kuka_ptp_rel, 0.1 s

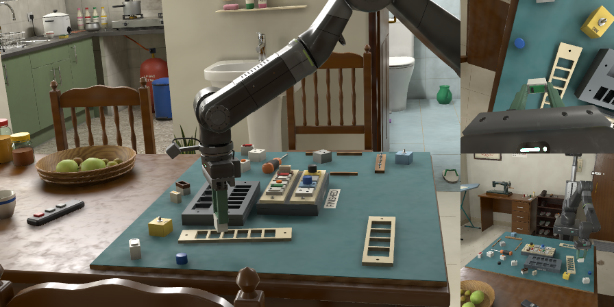R joints -17 64 55 0 61 -5, 706 136 91, 0 0 -100, 39 -92 0, 39. Torso joints 479. Base. Camera 413 1401 573, 20 -94 -26, -98 -19 -7

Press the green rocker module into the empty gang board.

PTP_REL {A1 2.37, A2 -0.40, A3 0.59, A4 0.18, A5 -0.20, A6 -8.58}
GRIP(0.3)
